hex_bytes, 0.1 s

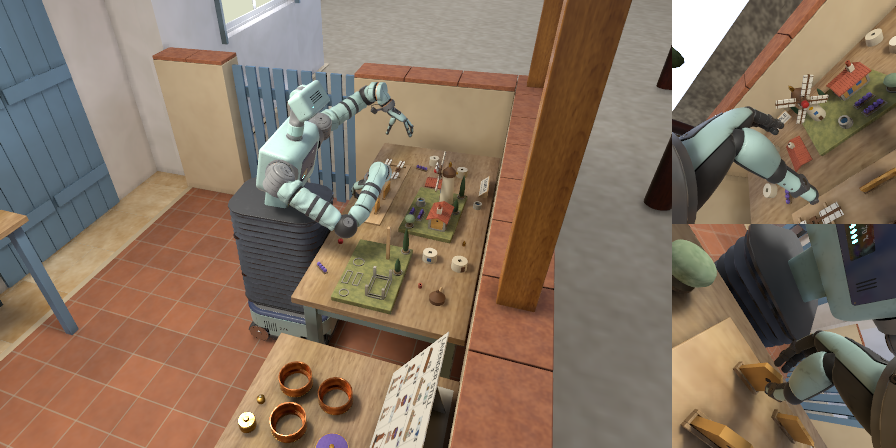R 64 1157 1716, 12 94 31, -93 0 37, 24, tips 13 21 104, 20 57 105, 5 59 105. L 232 928 1854, 0 100 0, -96 0 29, 81, tips 13 10 103, 18 -89 104, 3 -90 105. Base. Camera 1231, -3 60 80, 100 4 0

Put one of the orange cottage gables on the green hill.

80A800834800800800C6F8008147EF8007F27F18008177F1800800800800800800000800800800800800800800800800800800800
